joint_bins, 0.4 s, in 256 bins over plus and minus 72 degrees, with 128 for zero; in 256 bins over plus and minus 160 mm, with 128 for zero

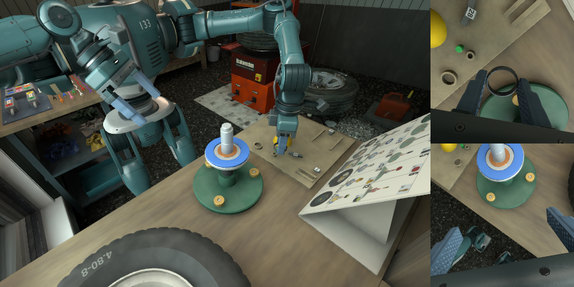R joints 101 45 -76 140 -91 74 -132, 328 -51 291, 33 43 -84, 78 -63 -1, 110. L joints 99 45 -111 90 -84 75 -96, 506 249 115, 0 0 -100, 65 -76 0, 40. Torso joints 434. Base. Camera 767 -158 526, -63 41 -66, 59 80 -6

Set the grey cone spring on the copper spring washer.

128 128 128 128 128 128 128 255 138 121 136 136 136 140 142 86 128 128 128 128
